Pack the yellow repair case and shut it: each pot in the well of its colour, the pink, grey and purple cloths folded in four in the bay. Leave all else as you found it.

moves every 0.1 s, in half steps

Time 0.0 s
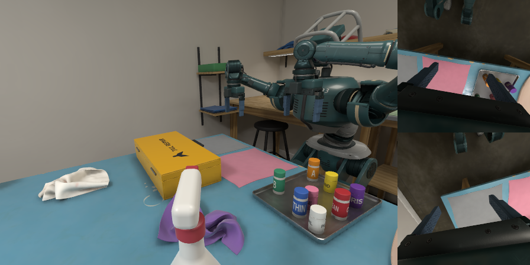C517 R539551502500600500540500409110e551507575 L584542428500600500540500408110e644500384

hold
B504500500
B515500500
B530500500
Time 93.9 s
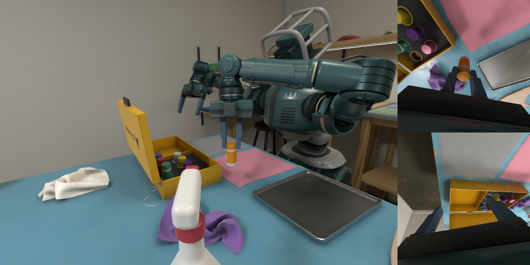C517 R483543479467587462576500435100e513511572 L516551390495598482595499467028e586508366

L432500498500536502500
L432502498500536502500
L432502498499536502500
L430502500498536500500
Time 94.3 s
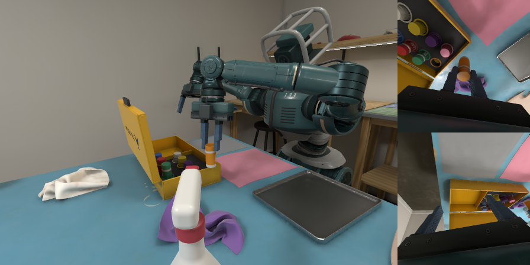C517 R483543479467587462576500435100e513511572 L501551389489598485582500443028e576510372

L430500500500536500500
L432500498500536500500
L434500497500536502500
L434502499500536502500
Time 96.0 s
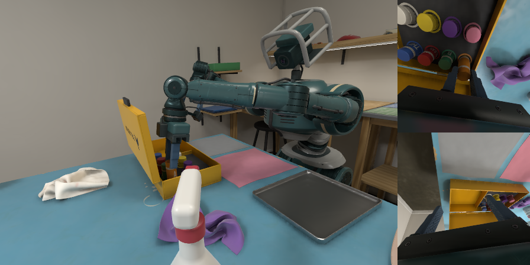C517 R483543479467587462576500435100e513511572 L474561389483598492546500411028e557519389

L500506498
L500510498
L500510500
L500512500
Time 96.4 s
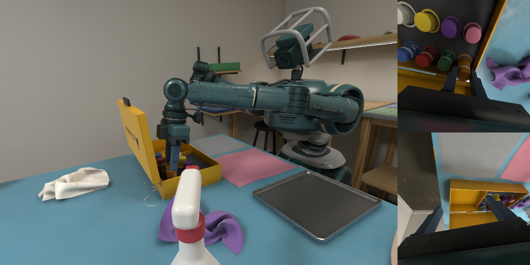C517 R483543479467587462576500435100e513511572 L473563389484598492546500411028e557520389

L500512500
L500514500
L500516500
L500514500
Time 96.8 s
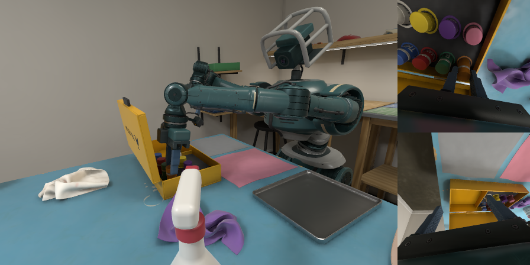C517 R483543479467587462576500435100e513511572 L473566389483598492546500411028e557522388

L500510500
hold
hold
hold
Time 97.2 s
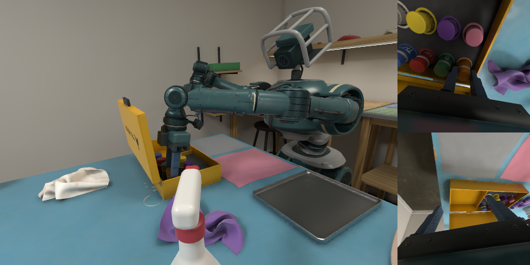C517 R483543479467587462576500435100e513511572 L473567389483598492546500411028e557522388

L500500500500500500510
L500500500500500500507
hold
hold
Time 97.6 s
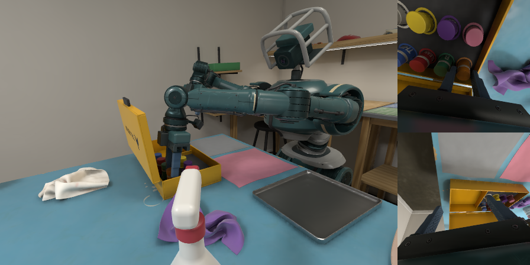C517 R483543479467587462576500435100e513511572 L473567389483598492546500411035e557522388

hold
hold
R511502493501502498460 L500488500
R523506486503504497460 L500476500
R538510477505506495460 L502462501
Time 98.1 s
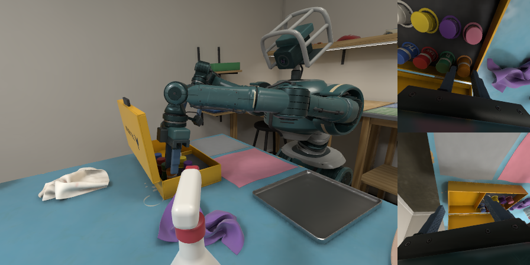C517 R485544478468588464575500434090e513510571 L473565389483598492546500411035e557521388

R548514468506508492460 L505454503
R564520458508510490500 L517454510
R575522454509512488500 L534464521501500498500
R581522450511512485500 L552480531503502495500
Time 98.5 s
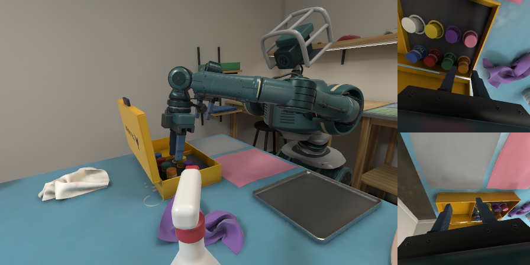C517 R500548468473592472569498427050e510505560 L479555392484598492546500411035e560516387

R579522451511512487500 L564494538504502493516
R579522451509512488500e497466418 L569502541504502491500
R581522450509512486500e503468415 L572504545504500491500
R579522451509512486500e507474414 L572504543504500493500
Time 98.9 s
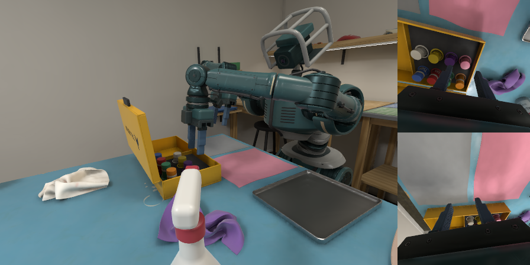C517 R517553457480596482561498421050e509497542 L494556401490599495545500411051e568515377

R581524450509512486500 L572504543506502492500
R581522450509512488500 L572502543506502490500
R579522451509512488500 L570502545504500491500
R581520450509512486500 L568506544504500491500
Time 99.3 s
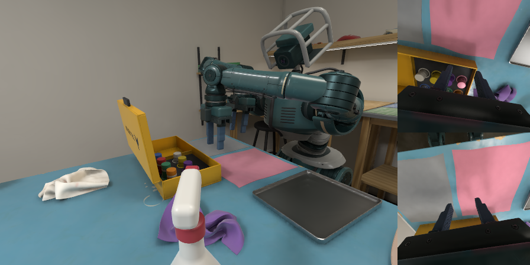C517 R534557446488599490553498415050e511494522 L510556410495600498544500410051e574514372

R581520450509512486500 L564510538504502493500
R579522451509512486500e531500415 L553522533504502493500
R577526451509512488500 L541538525
R561534461508510490500 L524554515501500496500
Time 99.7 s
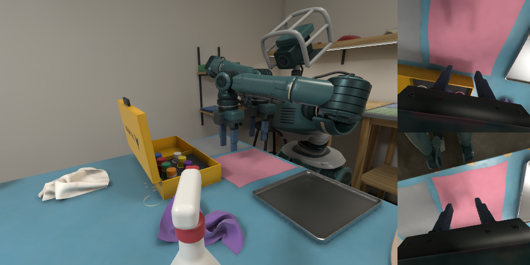C517 R551562436497600498545500411050e517494504 L520562416499600499543500410051e578516368

R545546473506506492500 L512562507501500498500e502520491
R523554486503504495500 L503560503
R509556494 L500554502
R501548498 L500544500
